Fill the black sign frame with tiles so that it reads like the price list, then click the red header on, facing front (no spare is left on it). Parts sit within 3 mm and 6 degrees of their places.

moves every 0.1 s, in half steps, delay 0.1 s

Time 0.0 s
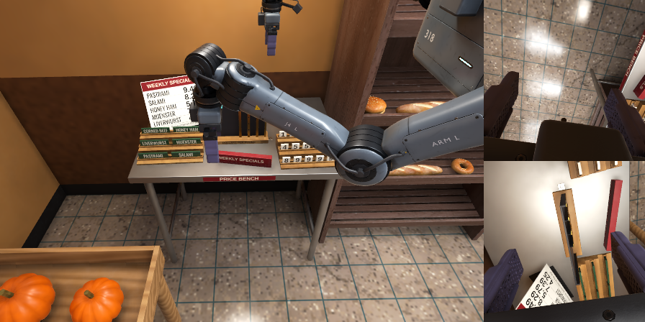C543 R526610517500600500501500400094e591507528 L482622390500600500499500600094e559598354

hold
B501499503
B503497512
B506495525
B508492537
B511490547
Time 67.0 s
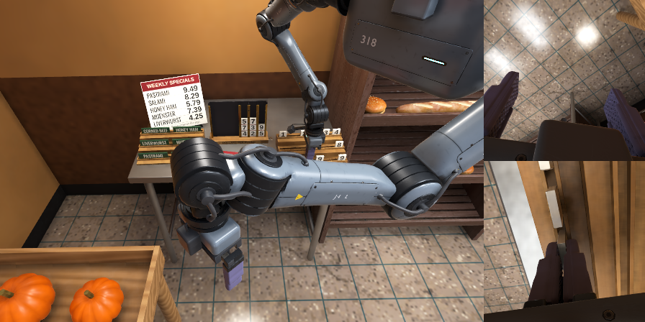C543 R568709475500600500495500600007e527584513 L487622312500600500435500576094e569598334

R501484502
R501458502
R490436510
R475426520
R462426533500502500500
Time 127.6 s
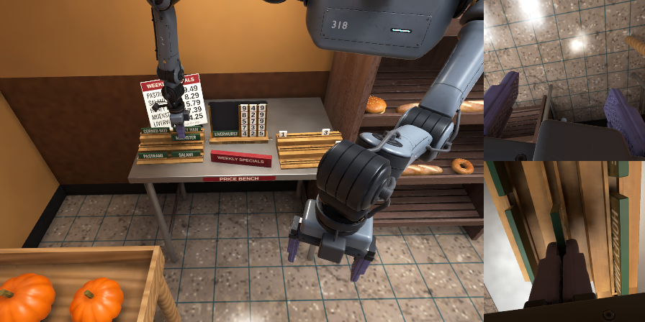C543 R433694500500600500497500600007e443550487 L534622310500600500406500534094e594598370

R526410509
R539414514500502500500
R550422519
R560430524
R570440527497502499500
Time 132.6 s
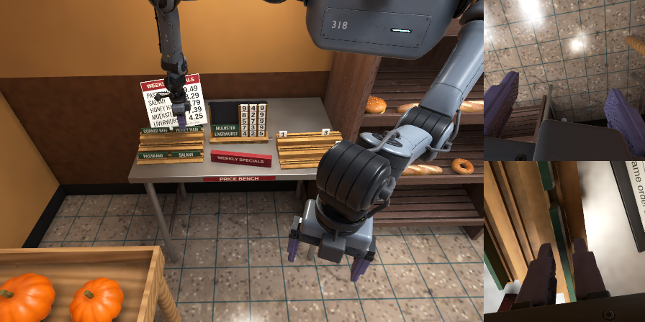C543 R433695515500600500497500600022e445554490 L534622310500600500406500534094e594598370

R500504500
hold
R500500500500500500478
hold
hold
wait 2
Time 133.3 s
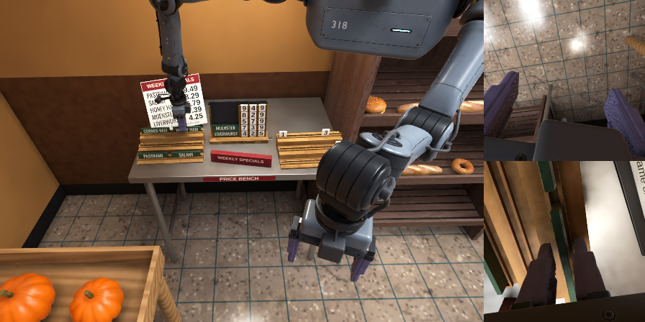C543 R433697514500600500496500600016e446556490 L533622310500600500406500534094e594598370

hold
R498494501
R498470501
R501442502
R500418500
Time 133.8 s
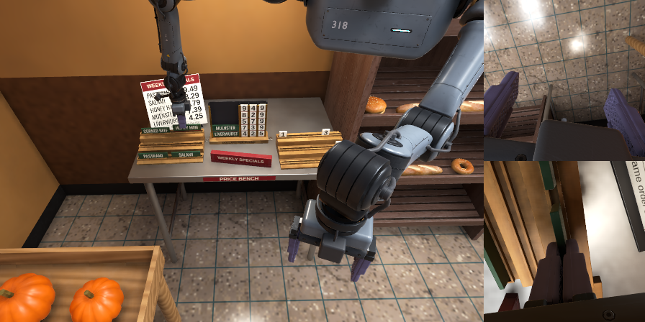C543 R433692515500600500496500600007e445553490 L534622310500600500406500534094e594598370

R504404499
R512402499
R520402501499502498500
R533406502
R546414503500502500500e494448453
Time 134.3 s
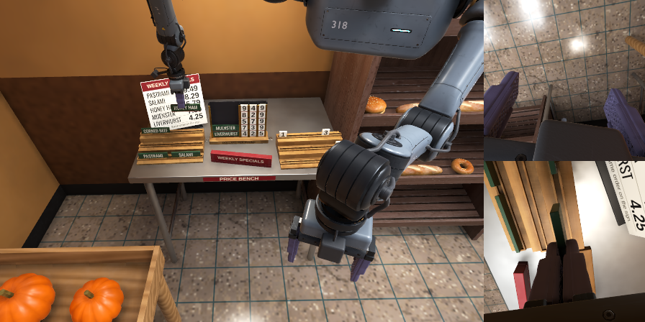C543 R436666515499600500497500600007e439532478 L533622310500600500406500534094e594598370

R566426504e497462461
R580442503499502498500e499476474
R591464505
R597484506499502498500
R599506507
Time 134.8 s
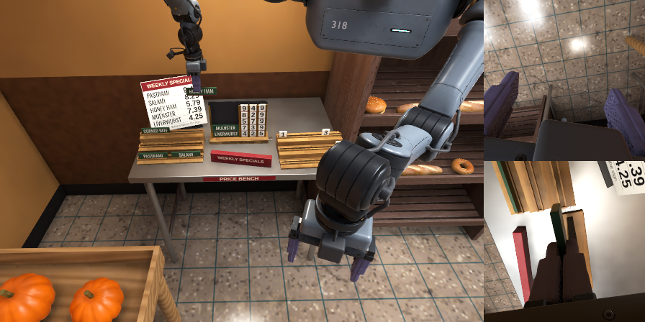C543 R457650516500600500499500600007e439523469 L533622310500600500406500534094e594598370

R594522506
R574534505
R546538503
R520526501
R506508501
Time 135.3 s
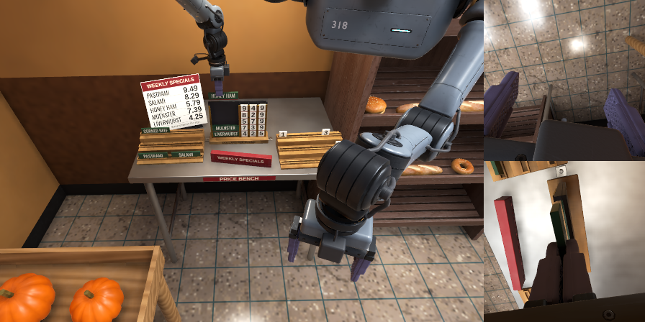C543 R476657517500600500500500600007e440533479 L534622310500600500406500534094e594598370

hold
hold
R498512501
R498524501
R498524501
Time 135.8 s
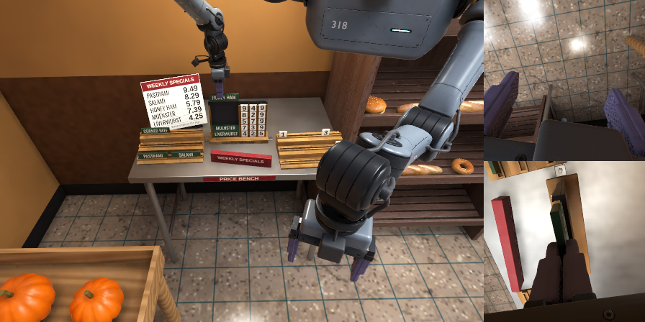C543 R476659517500600500499500600007e440534480 L533622310500600500406500534094e594598370

R498520501
R498520501
R500520500500502500515
R498514501
R498504501
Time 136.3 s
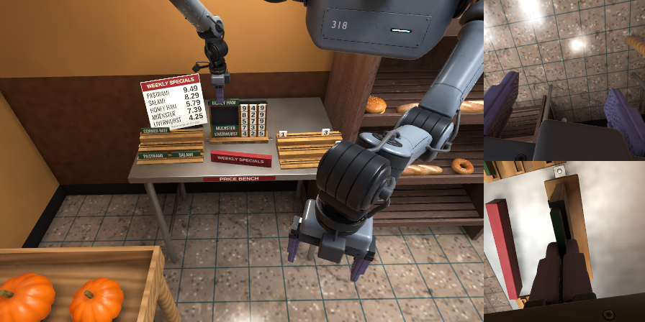C543 R476665517500600500500500600007e441538483 L534622310500600500406500534094e594598370

hold
hold
hold
R499496498
R490480492
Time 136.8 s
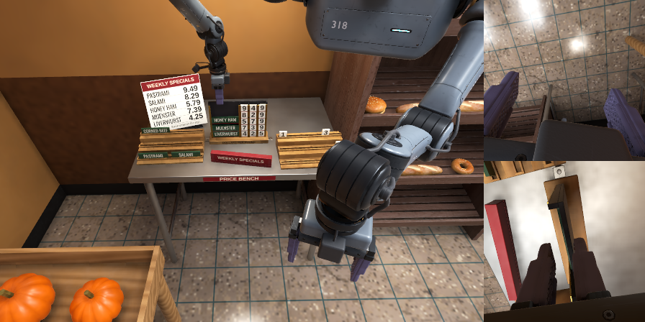C543 R476665517500600500500500600022e441538483 L534622310500600500406500534094e594598370

R476466483
R451476464500498500500
R432498447
R426518442500498500500
R427530446
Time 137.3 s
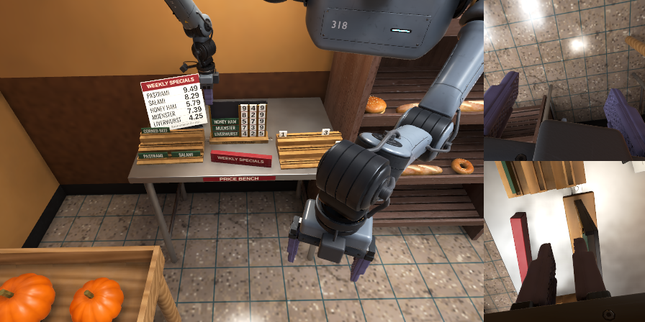C543 R463661508500600500499500600022e439529476 L533622310500600500406500534094e594598370

R430540448
R433548449500498500500
R437556451
R439562454
R446568460500498500500
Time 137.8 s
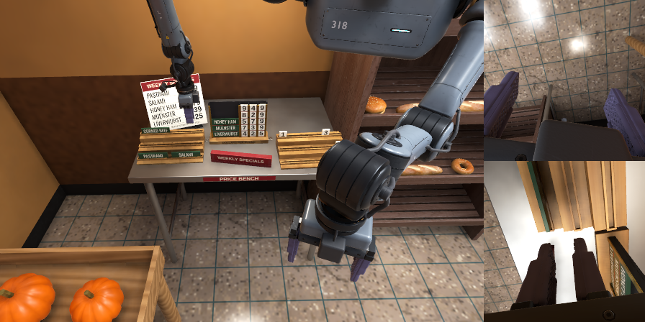C543 R445675494500600500498500600022e439530476 L533622310500600500406500534094e594598370

R453574464
R464582472
R472586480501498502500
R485576489
R493560493
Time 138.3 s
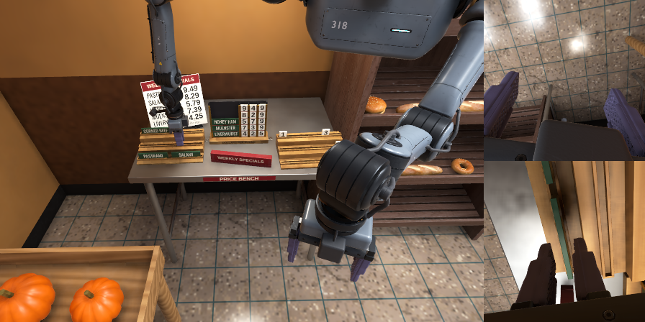C543 R434697486500600500496500600022e442549485 L533622310500600500406500534094e594598370

R496532498
R500510500
hold
hold
R502512499
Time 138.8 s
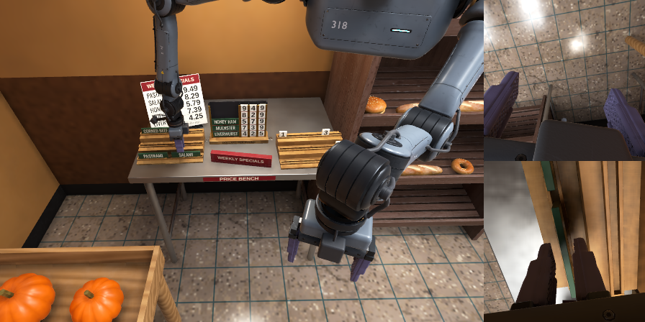C543 R433703486500600500496500600022e445558487 L533622310500600500406500534094e594598370

R502526499
R503528498
R502520499
R500510500
hold
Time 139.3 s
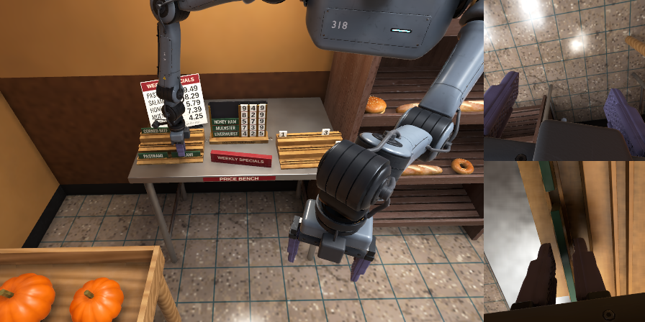C543 R434708485500600500496500600022e447563488 L534622310500600500406500534094e594598370

hold
R500500500500502500478
hold
hold
hold
hold
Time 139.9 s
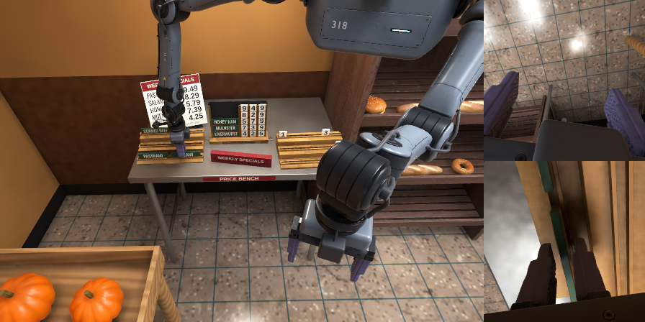C543 R434709485500600500497500600021e447564488 L533622310500600500406500534094e594598370

hold
R500496500
R500470500
R499440503
R507420510
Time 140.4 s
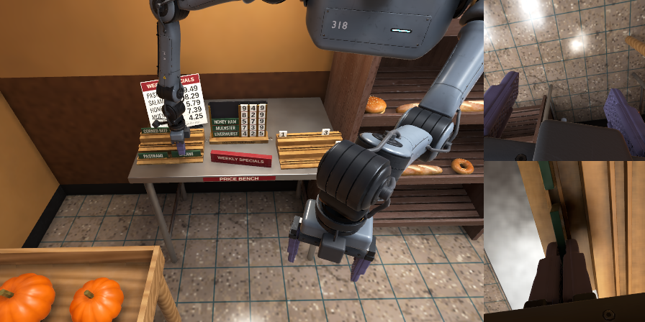C543 R434706485500600500497500600007e446561488 L534622310500600500406500534094e594598370

R524412517
R541414528
R549420536
R556426542499502498500
R559428544
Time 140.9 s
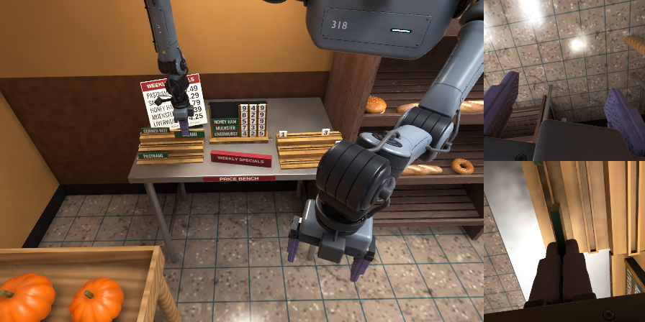C543 R442683491499600500497500600007e440538480 L533622310500600500406500534094e594598370

R563432546
R564434548500502500500
R566438550
R567442551
R570448552500502500500
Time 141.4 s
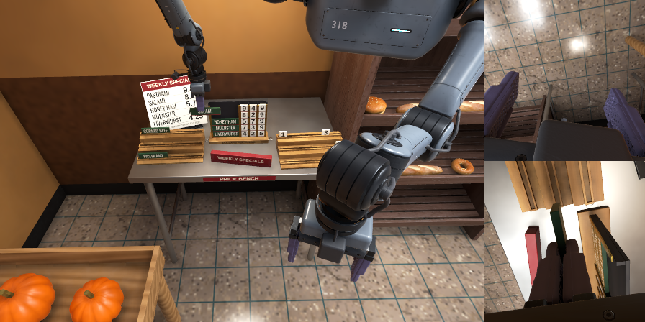C543 R459663504500600500499500600007e439528474 L533622310500600500406500534094e594598370

R570456552
R557486544
R540512530499500498500
R520514515
R505504504
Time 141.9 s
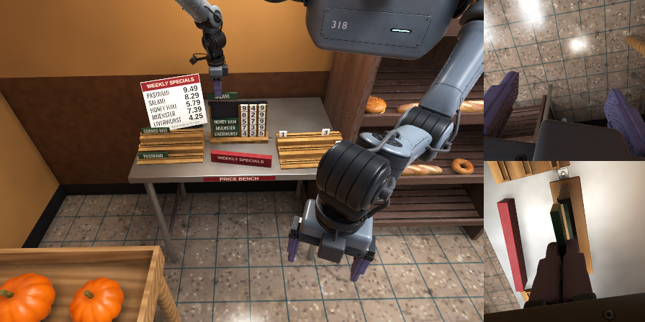C543 R476656516500600500500500600007e440533479 L534622310500600500406500534094e594598370

hold
hold
R500516500
R500528500
R501526502
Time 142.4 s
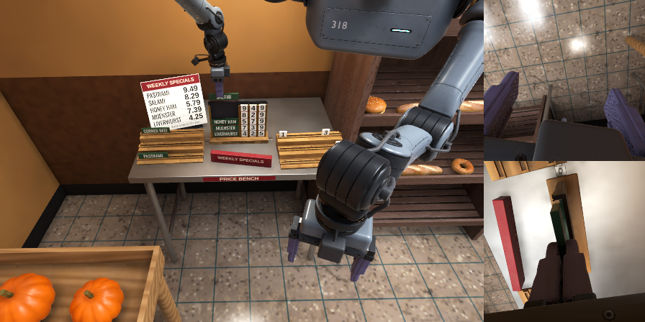C543 R476658517500600500500500600007e440534480 L533622310500600500406500534094e594598370

R499520503
R498520504
R498520501500500500515
R499512498
R500504500
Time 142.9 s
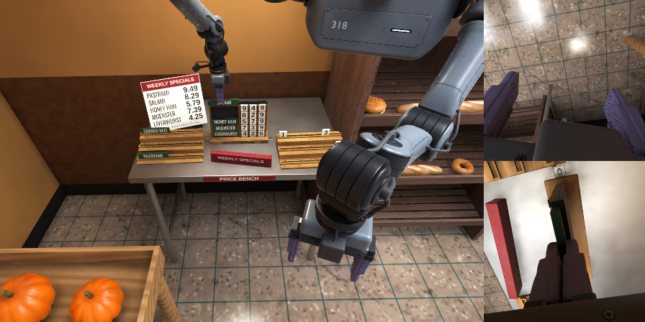C543 R476665517500600500500500600007e441538483 L534622310500600500406500534094e594598370

hold
hold
hold
R499496498
R492474496
